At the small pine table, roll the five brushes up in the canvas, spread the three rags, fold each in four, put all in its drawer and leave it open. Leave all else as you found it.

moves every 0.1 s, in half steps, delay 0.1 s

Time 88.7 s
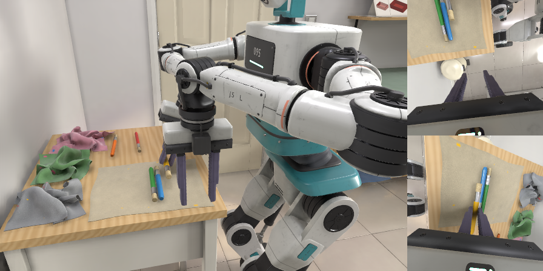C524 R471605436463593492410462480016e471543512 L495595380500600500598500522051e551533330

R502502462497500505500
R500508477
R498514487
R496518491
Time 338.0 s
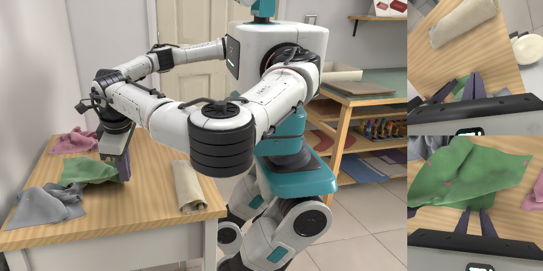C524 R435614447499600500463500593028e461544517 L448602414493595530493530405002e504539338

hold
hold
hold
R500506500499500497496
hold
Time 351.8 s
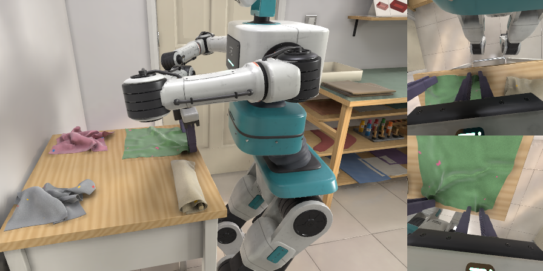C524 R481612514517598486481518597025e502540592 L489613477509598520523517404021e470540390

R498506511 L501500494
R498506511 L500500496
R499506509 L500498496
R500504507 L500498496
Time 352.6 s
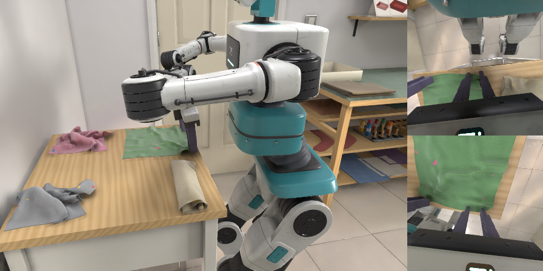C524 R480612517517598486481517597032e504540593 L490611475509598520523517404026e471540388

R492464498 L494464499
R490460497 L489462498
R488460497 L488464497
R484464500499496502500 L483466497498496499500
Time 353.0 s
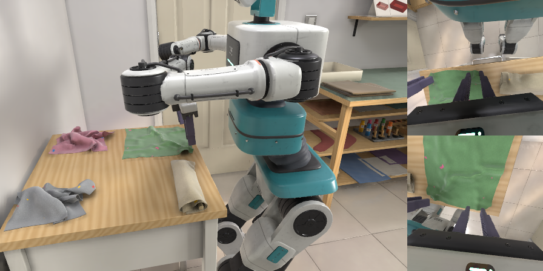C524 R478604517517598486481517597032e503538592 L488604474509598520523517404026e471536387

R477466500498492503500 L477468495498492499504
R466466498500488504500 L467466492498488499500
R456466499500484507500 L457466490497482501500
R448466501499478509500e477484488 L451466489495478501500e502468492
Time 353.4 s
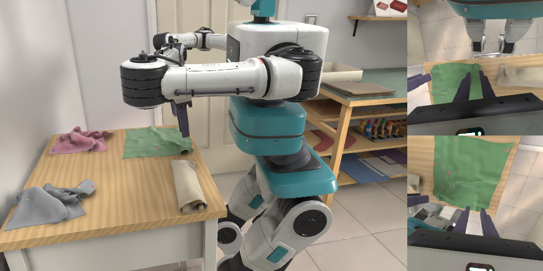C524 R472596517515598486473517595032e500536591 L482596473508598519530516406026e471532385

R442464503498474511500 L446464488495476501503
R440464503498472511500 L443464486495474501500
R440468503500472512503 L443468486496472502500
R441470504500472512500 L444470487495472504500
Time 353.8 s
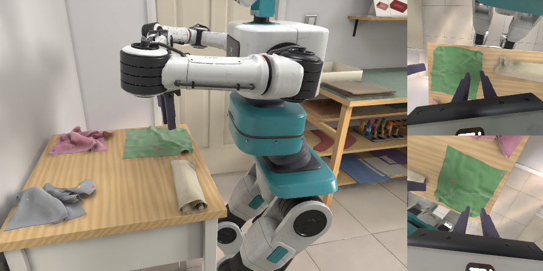C524 R459588517510599488454516587032e494533588 L470588470504599517548513413029e472526384

R444472504500474512500 L446472488495474504500
R450478505500478512500 L452476490496478502500
R458482503501480510503 L460480492499480502500
R470486503500486507495 L472488492499486502500
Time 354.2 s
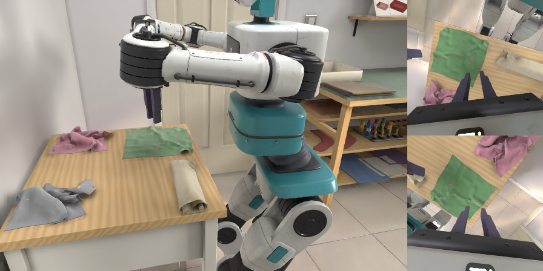C524 R448582518504599489437511577035e490532584 L459582468499599514563512423029e472522384

R481492500500492504500 L483492494499490502504
R490496501501496503500 L491496499
hold
L500500500
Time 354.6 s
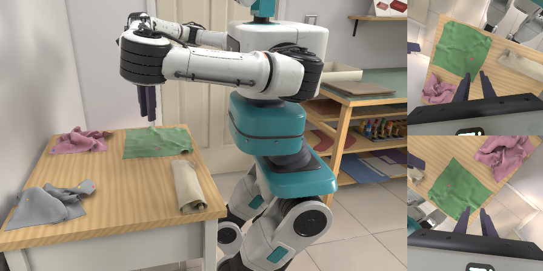C524 R444581518502599490432509573030e488531583 L455581467497599514568512427029e472521384

hold
L500500500499500502497
hold
hold
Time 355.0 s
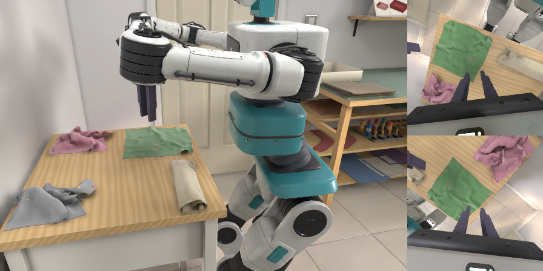C524 R444581518502599490432509573030e488531583 L455581467497599513568512427033e472520384

R510506499501504498503 L511506502500504500495
R522514499502508497492 L521514504498508499490e500496504
R538524499505512496500 L536524506497512498500
R550532498508516495482 L552532511495516497492
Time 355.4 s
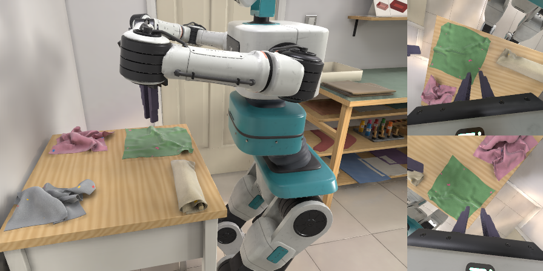C524 R447583518503600491436509576033e488532583 L459583467498599512565511425023e472520385

R563540496508520495500 L565542512493520496500
R569546498509522494494 L570546512493524496494
R572550497509524494500 L574550512493524496500
R572552497509524494492e512512507 L574552512493524496493
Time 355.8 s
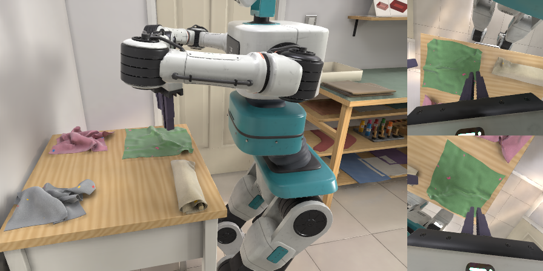C524 R461592518506600497449506586008e492534586 L473592470502600508552506415007e471523389

R568552497508520495500e510512506 L570552512494522494500
R559550496508518495500e503512502 L559548510494520494500
R543544498505514496500 L544544508496514495500
R531536500502508497500 L531538507498508499500
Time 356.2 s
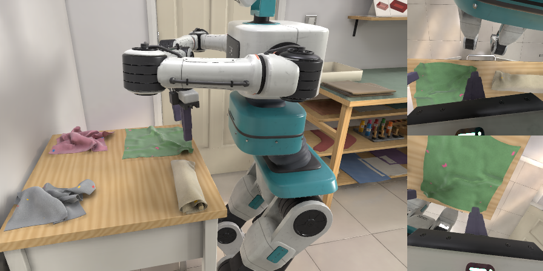C524 R475603517509600502463502593000e494537587 L487603473506600502538500407000e469529397

R518532501 L519532504500504500500
R507530500 L507528500
R503528499 L502528501
R502524501 L502526501
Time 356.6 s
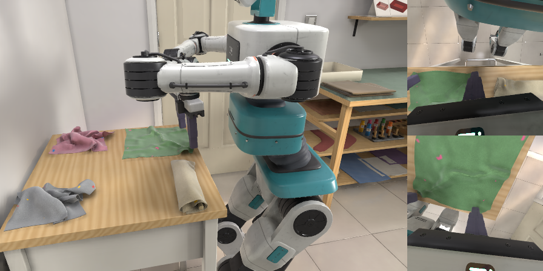C524 R479611517510599502465502594000e495540587 L491610473507600501535499406000e469533400

R502518501 L502518501
R503512502 L503512499
R503506502 L507506500
R505504503 L509504501
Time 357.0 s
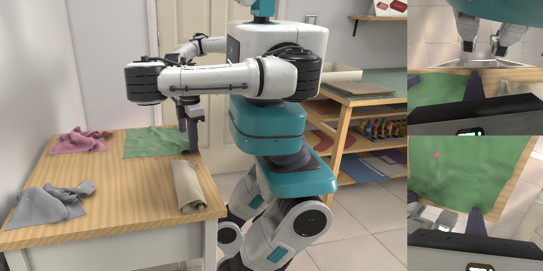C524 R479614517510599502465502594000e495541587 L491614473506600502535499406000e469535400

R510504503 L512504500
R511504505 L514502499e500496504
R512504507 L517502499e500496504
R512504507 L516504500e500500504
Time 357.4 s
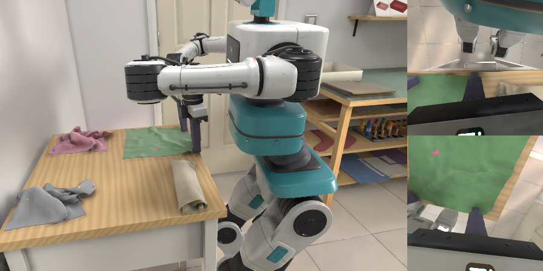C524 R480614518509600502465502594000e496541588 L494614473506600502535499406000e469535401

R509504505 L512502500
R507504504 L509502501
hold
hold
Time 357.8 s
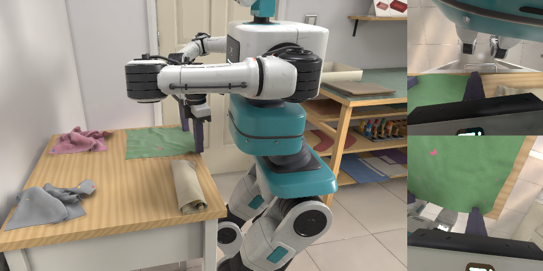C524 R482614519509600502465502593000e498541589 L496614474506600502535499406000e469535402

hold
R502498501 L503498499
R502490501 L501490498
R500478500 L498478499
R498470499 L498470499
R496466500 L498466499
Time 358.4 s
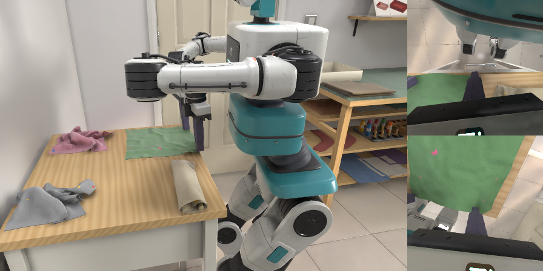C524 R482611519510599502465502594000e498540589 L496611473507600502535499406000e469534401

R496466500 L496466500
R496468500 L496468500
R494472499500498500500 L491472499500498500500
R484474500500494500500 L482474499500492500500
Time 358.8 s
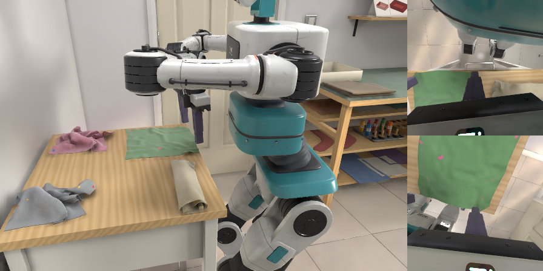C524 R481604519510599502465502594000e497538589 L495604473507600502535499406000e469530400

R475474499497488501514 L472474500500486500514
R462472501496480502508 L461472499502480501508
R452472502496476502511 L451472500503476502511
R446472500495472501500e486488492 L442472500503472502500
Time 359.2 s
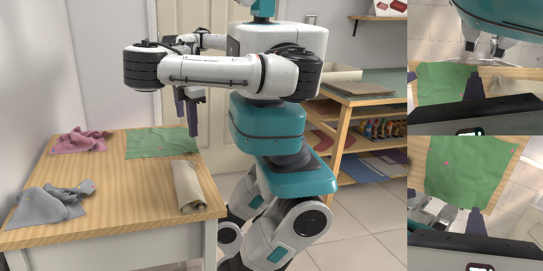C524 R476598519509600501456503590000e496536588 L489598473506600503544500410008e469527398

R441472501493466503511e486486492 L434472500503466502500
R435474503494464506500e486490492 L430472500502464504505
R433474502494464506515e483492490 L429474501503464502510
R433474502494464506500 L429474501505462503500
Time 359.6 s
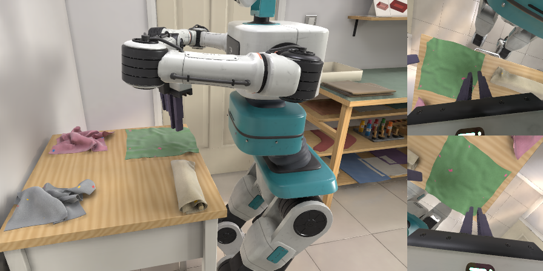C524 R463592519507600498435506576017e492534586 L475592473503600507565503424016e470524393

R436476501494464506505 L430478500505462503505e503484490
R441478501494466506500 L433478499506466501500
R445482502496468507503 L439482500504470500503
R452484502496472507500 L448484501504472500500
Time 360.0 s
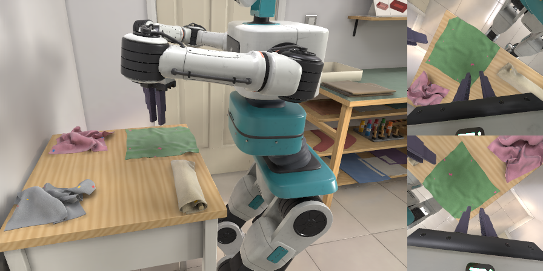C524 R450587519505600495419506558026e488532583 L462587473500599510582506442026e471521391

R460488501497476505500 L457486502503478502500
R471492501498484503500 L469490500503484502500
R480494502499490502500 L481496500502490501500
L490498501
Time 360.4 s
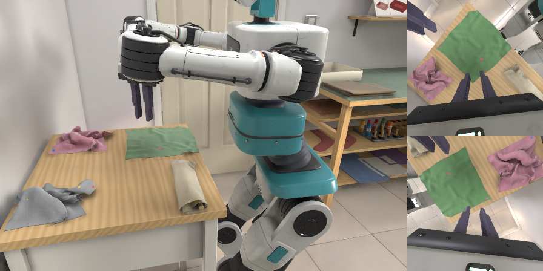C524 R440584519502600493409505541029e485532581 L451584473498599513591508459029e471521391

R498500499501500503504 L497500501500498500504
hold
R500500500500500500500
hold
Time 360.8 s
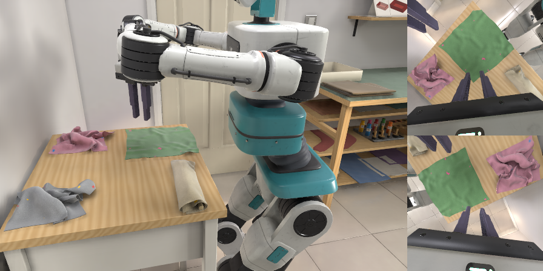C524 R439583519501600493408504538029e485532580 L449583473497599514593508463029e471521392

R500500500500500500504 L500500500500502500497
R500500500500500500497
hold
L500500500500500500507
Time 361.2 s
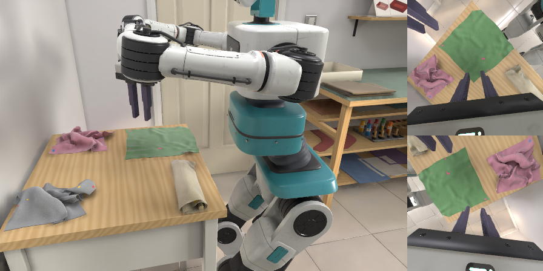C524 R438583520501600493408504538033e485532580 L449583473497599514592508462033e471521392

R500500500500500500507
hold
L497502501500498500500
R494504499500496500500 L492504502500494500500
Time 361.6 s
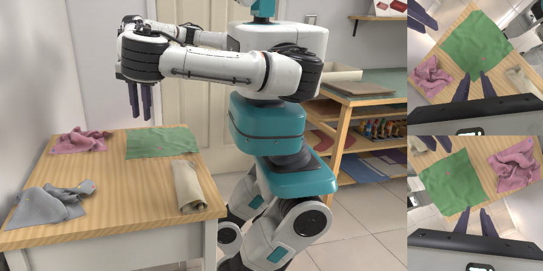C524 R438583520502600493408504538030e485532580 L449583473497599514592508462030e471521392

R483510497502492501500 L484510504500490500503
R471516494502488501500 L469518509501484498500
R459520491503482502503 L458524512502476497495
R449526492503478502500 L447530515503470495500
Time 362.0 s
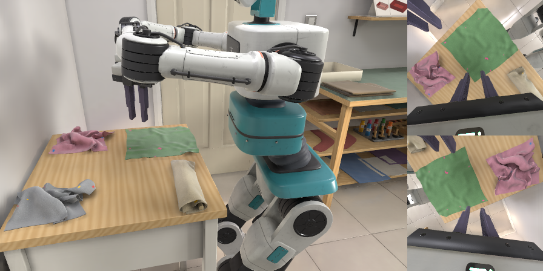C524 R435585519501600494406503533030e483532578 L445585474497599514595507469033e470522394

R443532489503474502496 L441534516502466497494e496514533
R439536489505474503500 L437540516502466497500
R439536489504474505495 L434540516502466497500
R442536488502476504505 L438542514502468497500
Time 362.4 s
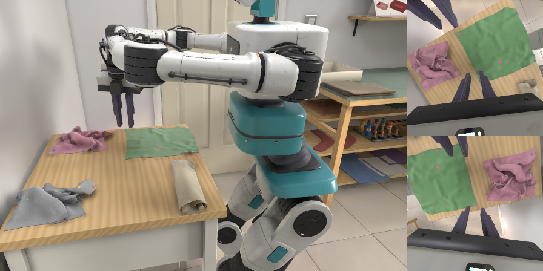C524 R423592517501600497401502515033e476534570 L433593478497599514600504494027e469527401

R448536489503480502500 L444542511501472498500
R459534491503486502500 L454540507503480499500
R469532493501490503500 L465536504502488501500
R477530495 L476534502
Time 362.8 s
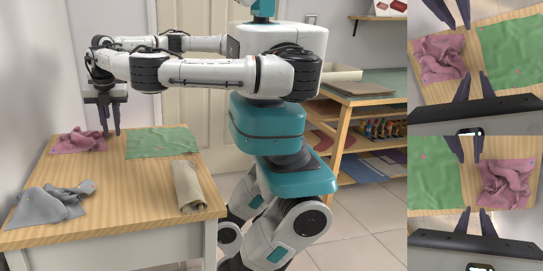C524 R412600514501600500400501499028e470537561 L420602480498599515599500514027e469533411

R485530498 L482534499
R490528497 L486532496
R494526499 L488526497
R496524500 L485516498
